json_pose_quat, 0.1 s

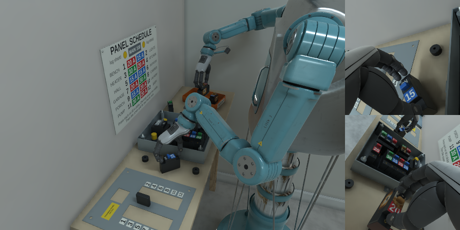R 386 -240 168, -2 -7 -100, 30 95 -7, 37, tips 15 21 124, 24 73 125, 6 73 125. L 398 191 61, 0 0 -100, -72 -69 0, 58, tips 15 -10 125, 24 -83 125, 6 -84 125. Base. Camera 137 806 631, 32 -80 -51, -94 -35 -3
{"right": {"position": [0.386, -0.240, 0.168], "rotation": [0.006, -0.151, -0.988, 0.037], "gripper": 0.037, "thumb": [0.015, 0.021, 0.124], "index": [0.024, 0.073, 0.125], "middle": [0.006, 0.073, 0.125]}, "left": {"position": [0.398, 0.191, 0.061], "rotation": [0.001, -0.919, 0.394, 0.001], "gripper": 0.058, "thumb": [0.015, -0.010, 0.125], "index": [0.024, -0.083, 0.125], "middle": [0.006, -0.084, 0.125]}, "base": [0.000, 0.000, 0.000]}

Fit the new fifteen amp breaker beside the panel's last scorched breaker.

{"right": {"position": [0.394, -0.295, 0.168], "rotation": [0.005, -0.194, -0.981, 0.023], "gripper": 0.022, "thumb": [0.019, 0.059, 0.110], "index": [0.022, 0.052, 0.119], "middle": [0.005, 0.053, 0.118]}, "left": {"position": [0.398, 0.191, 0.055], "rotation": [0.001, -0.919, 0.395, 0.001], "middle": [0.006, -0.083, 0.125]}}
